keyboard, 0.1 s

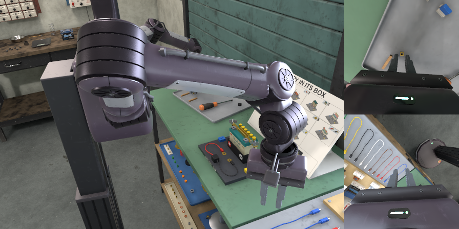R 177 519 452, 0 100 0, -94 -1 34, 21. L 59 791 1517, 0 100 0, 87 0 -49, 19. Base. Camera 814, -4 52 85, 100 8 0

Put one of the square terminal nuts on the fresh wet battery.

-
